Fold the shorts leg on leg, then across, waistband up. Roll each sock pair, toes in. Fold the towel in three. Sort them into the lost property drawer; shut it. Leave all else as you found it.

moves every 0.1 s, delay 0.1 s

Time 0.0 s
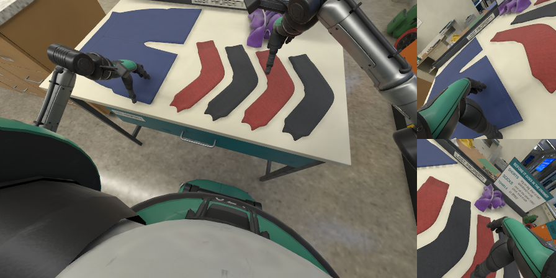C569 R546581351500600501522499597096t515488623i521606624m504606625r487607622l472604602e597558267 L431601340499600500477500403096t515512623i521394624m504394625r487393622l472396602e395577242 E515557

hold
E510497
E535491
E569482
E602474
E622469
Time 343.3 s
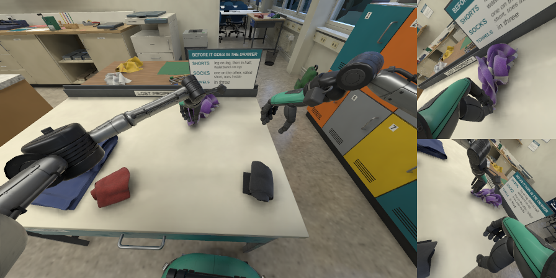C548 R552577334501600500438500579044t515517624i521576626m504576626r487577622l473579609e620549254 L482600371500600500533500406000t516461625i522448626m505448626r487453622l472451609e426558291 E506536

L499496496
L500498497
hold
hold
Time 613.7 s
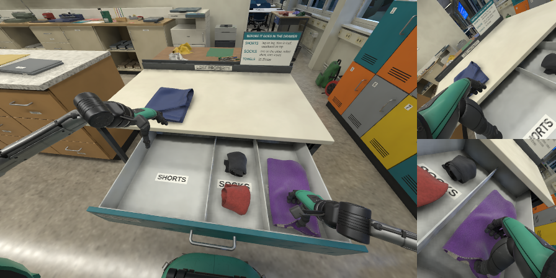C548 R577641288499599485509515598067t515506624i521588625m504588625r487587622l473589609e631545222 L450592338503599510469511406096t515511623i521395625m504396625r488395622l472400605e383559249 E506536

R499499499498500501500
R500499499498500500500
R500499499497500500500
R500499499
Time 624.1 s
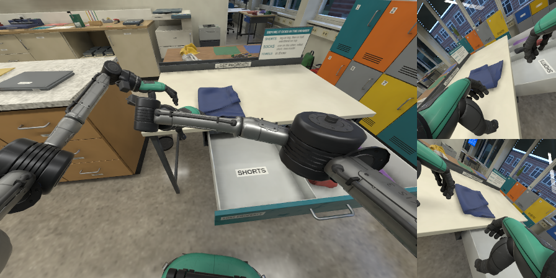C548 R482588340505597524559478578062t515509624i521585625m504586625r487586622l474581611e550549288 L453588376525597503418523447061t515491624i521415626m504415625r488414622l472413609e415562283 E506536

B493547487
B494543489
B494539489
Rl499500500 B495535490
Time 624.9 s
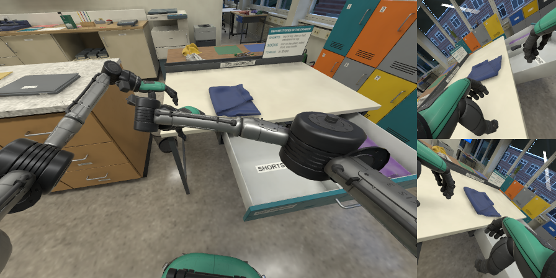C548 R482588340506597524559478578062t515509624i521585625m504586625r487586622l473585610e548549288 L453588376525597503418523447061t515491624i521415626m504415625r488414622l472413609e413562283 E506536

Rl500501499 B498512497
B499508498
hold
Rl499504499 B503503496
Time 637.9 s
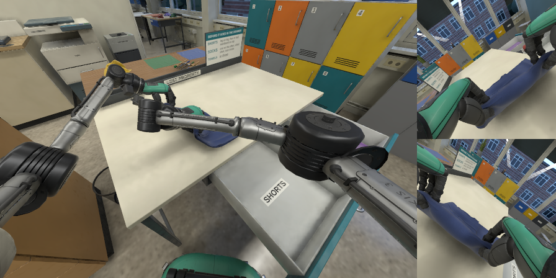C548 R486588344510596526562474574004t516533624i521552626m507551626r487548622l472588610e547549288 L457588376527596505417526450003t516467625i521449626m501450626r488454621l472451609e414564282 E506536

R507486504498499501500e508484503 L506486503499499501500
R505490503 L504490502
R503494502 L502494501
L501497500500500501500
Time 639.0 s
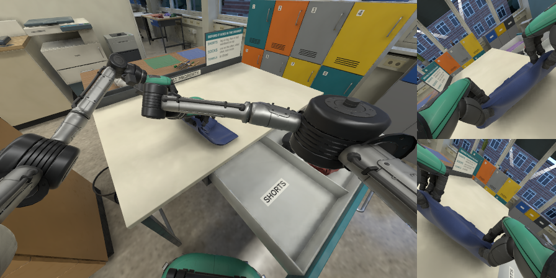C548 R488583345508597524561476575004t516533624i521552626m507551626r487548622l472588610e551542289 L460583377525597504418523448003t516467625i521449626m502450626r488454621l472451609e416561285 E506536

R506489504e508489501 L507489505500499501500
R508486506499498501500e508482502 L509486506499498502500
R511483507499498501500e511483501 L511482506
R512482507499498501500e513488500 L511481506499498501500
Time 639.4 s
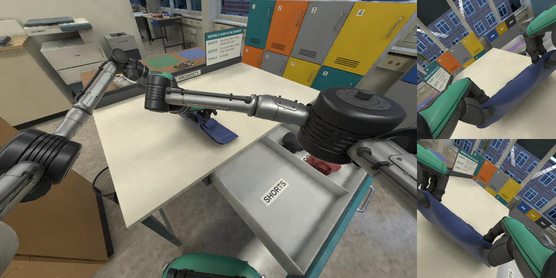C548 R491578348507597523560478577004t516532624i521552626m507551626r487548622l472588610e555537290 L462579380523597504419522446003t516467625i521449626m502450626r488454621l472451609e419557288 E506536

R513481507499498501500 L512480506500497501500
R513481507498498501500 L512481505500497502500
R513481507498498502500 L510481504500498502500
R513481506499497502500 L510481503499498502500
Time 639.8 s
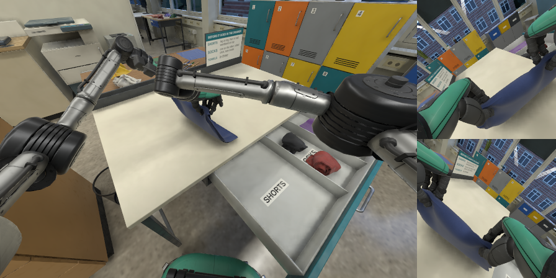C548 R496571351505598521558480579004t517532624i521552626m507551626r487548622l472588610e560534290 L467571382521598504420520443003t516467625i521449626m502450626r488454621l472451609e422552291 E506536

R513482505499497501500 L508481502499497502500
R513482505499497501500 L508480500499497501500
R514482505499496501500 L507481498499496501500
R515481504499495501500t503538482 L507481497500494501500
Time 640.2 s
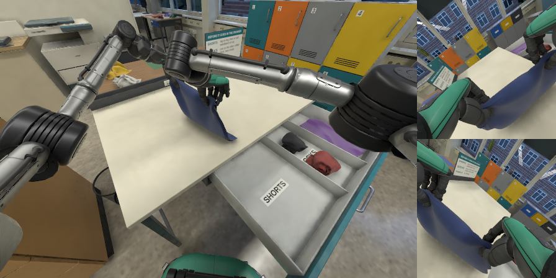C548 R501564353502598520555483582004t517532624i521552626m507551626r487548622l472588610e566531289 L470564383520598503422518440003t516467625i521449626m502450626r488454621l472451609e424548293 E506536

R516480502499493500500 L508480495500493501500
R517479501499493500500e521489495 L509479492499493501500
R518479500499493501500i498476488 L511479490499493501500
R519481499498493501500 L511481490499492501500
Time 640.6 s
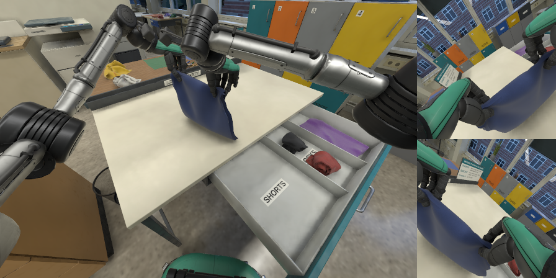C548 R508556355500598518547484587004t517533624i521552626m507551626r487548622l472588610e574527288 L474556381518598504428516433003t515467625i521449626m502450626r488454621l472451609e423547292 E506536

R518484498498492501500t503538481 L511483489499492501500
R517487498499492501500 L511487488499493501500
R516491498500492500500 L510491488499492500500
R515495497500492500500 L510495487499492500500
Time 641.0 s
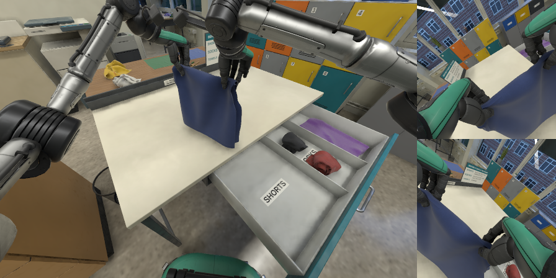C548 R515550354497599516537486592004t517532624i521552626m507551626r487548622l472588610e583526285 L478550377516599505436514425003t515467625i521449626m502450626r488454621l472451609e421547292 E506536

R514497497499491500500 L509496486500491500500e491501497
R515497496499491500500 L509496486500491500500
R514497496500491500500 L509496485500491500500
R514497496500490500500 L509498484500491500500
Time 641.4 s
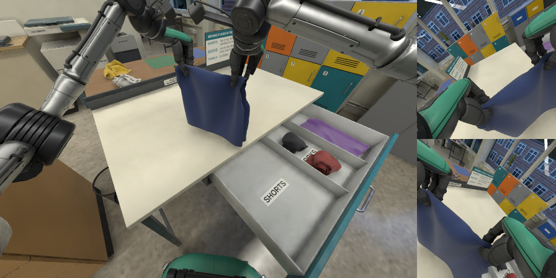C548 R521548353495599515525486596004t518532624i521551626m506551626r487547622l472588610e592528282 L482548371515599507446514417003t515467625i521449626m502450626r488454621l472451609e418548290 E506536

R514498496500490500500 L508498483500491500500
R513497495500491501500 L508498482499491500500t505458480
R513497494500491501500 L508497481499491500500
R513498494500491500500 L508498481500491500500
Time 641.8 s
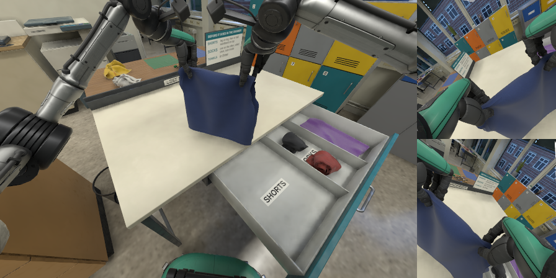C548 R526548352492599515512486598004t518532624i521551626m506550625r487547622l472588610e599530277 L486548365514599509457514411003t515467625i521449626m502450626r488454621l472451609e417549289 E506536

R512498494500491500500 L508498480500491500500t505458479m504512494
R511498494500491500500 L508499479500491501500
R510499495500491500500 L507498480499492501500
R509499495500493500500 L506499483499493500500
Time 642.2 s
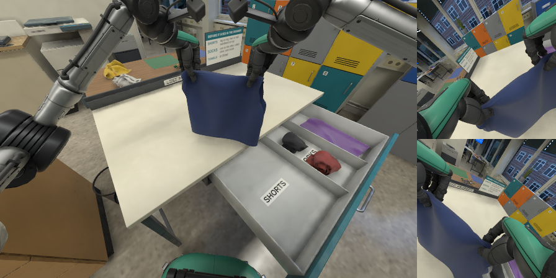C548 R531547349491599514499486599003t519532624i521551626m506550625r487547622l472588610e605531273 L489547357513599511470514406003t515467625i521449626m501450626r488454621l472451609e416549289 E506536

R507499496500495500500 L505498487500495500500
R504499497500496500500 L504499490500496500500
R502500498
hold
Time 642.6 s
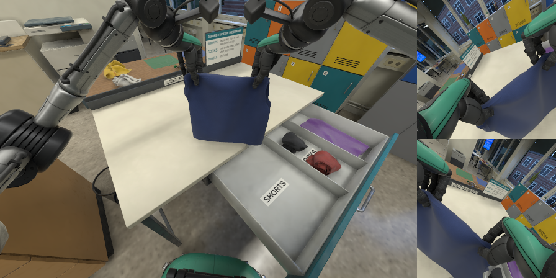C548 R534547348490599513492486599003t519533624i521551626m506550625r487547622l472588610e608532271 L491547352512599512477514404003t515467625i521449626m501450626r488454621l472451609e416550289 E506536

hold
hold
hold
L500499499
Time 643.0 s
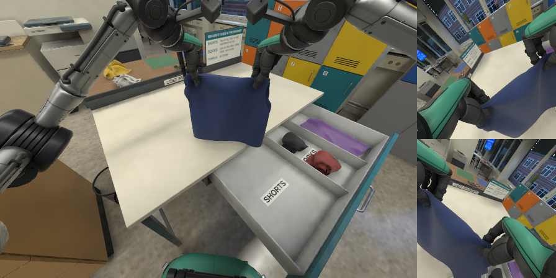C548 R534548348490599513492486599003t519533624i521551626m506550625r487547622l472588610e608532271 L491547352512599511477514404003t515467625i521449626m501450626r488454621l472451609e417550289 E506536

hold
hold
hold
hold
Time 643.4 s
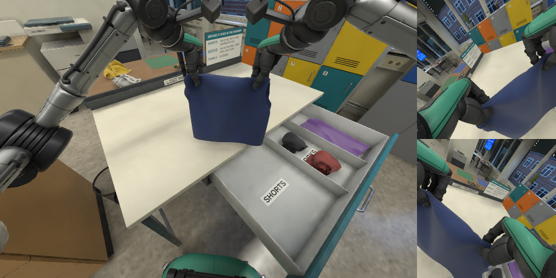C548 R534548348490599513492486599003t519533624i521551626m506550625r487547622l472588610e608532271 L491547352512599511477514404003t515467625i521449626m501450626r488454621l472451609e416550289 E506536

hold
hold
hold
hold
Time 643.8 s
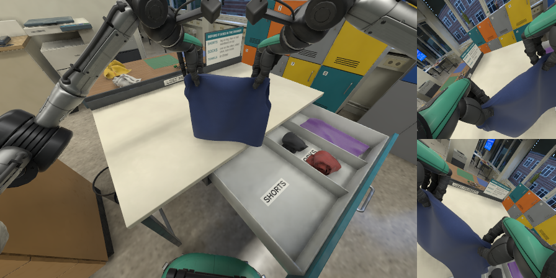C548 R534548348490599513492486599003t519533624i521551626m506550625r487547622l472588610e608532271 L491547352512599511477514404003t515467625i521449626m501450626r488454621l472451609e416550289 E506536

hold
hold
hold
hold
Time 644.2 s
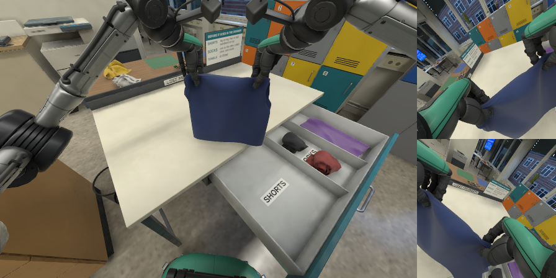C548 R534548348490599513492486599003t519533624i521551626m506550625r487547622l472588610e608532271 L491547352512599511477514404003t515467625i521449626m501450626r488454621l472451609e416550289 E506536

hold
hold
hold
hold
hold
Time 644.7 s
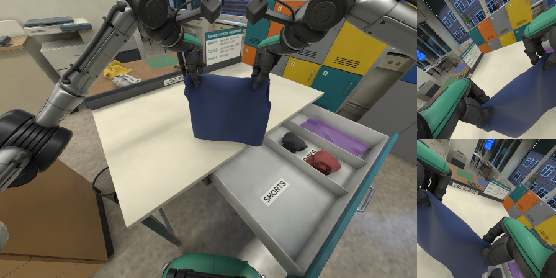C548 R534548348490599513492486599003t519533624i521551626m506550625r487547622l472588610e608532271 L491547352512599511477514404003t515467625i521449626m501450626r488454621l472451609e416550289 E506536

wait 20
B497497503
B491492509
R501498498 B484485517
B478479523
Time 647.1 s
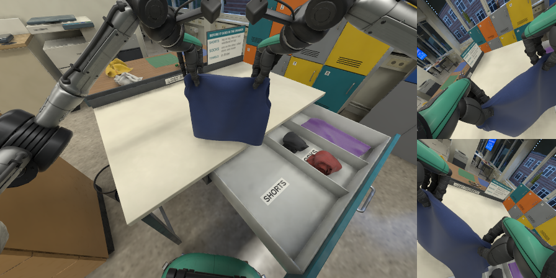C548 R534548348490599513492486599003t519533624i521551626m506550625r487547622l472588610e608532270 L491548352512599511477514404003t515467625i521449626m501450626r488454621l472451609e417549288 E506536

B473473529
B468468534
B464464539
B461461543
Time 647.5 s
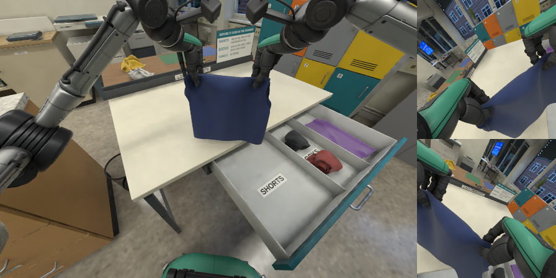C548 R534547348490599513492486599003t520533624i521551626m506550625r487547621l472588610e608532271 L491547352512599511477514404003t514467625i521449626m501450626r488454621l472451609e417549289 E506536

B459459545
B458458546
B458458546
B459459545
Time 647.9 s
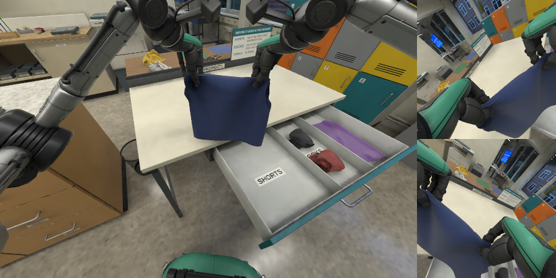C548 R534547348490599513492486599003t520533624i521551626m506550625r487547621l472588610e608532271 L491547352512599511477514404003t514467625i521449626m501450626r488454621l472451609e417550289 E506536

B461461542
B464464538
Rm499489494 B468468534
B473474529
